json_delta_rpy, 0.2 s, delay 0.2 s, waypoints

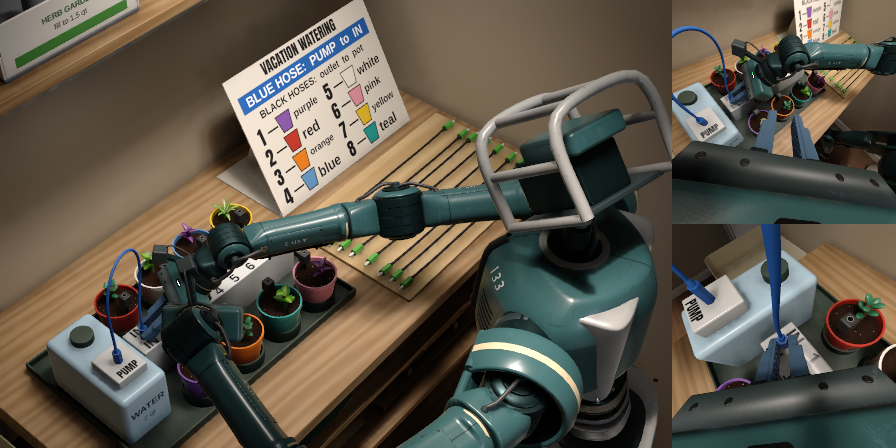R 677 163 105, 53 51 -68, 71 -70 2, 14. L 508 224 287, 26 -73 -63, -94 -34 0, 22. Base. Camera -51 1142 1488, 26 -67 -69, -93 -37 1

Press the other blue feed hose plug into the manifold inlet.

{"right": {"position": {"x": 0.1, "y": 0.0, "z": 0.1}, "rotation": {"roll": -1.0, "pitch": 1.2, "yaw": 0.3}, "grip": 0.00}, "left": {"position": {"x": 1.0, "y": 0.8, "z": -0.5}, "rotation": {"roll": 0.3, "pitch": 0.1, "yaw": 0.5}}, "base": {"forward": -0.1, "left": -0.4, "turn_left": 0.0}}
